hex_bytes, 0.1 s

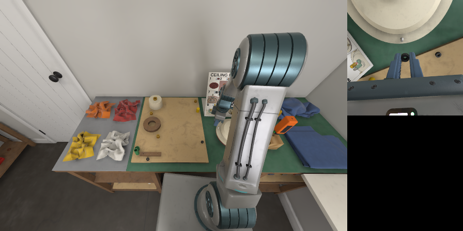R 251 606 451, 0 100 0, -35 0 -94, 16. Base. Camera 716, 0 77 64, 100 0 0

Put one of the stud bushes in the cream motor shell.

8547EE849800800800E44800800800
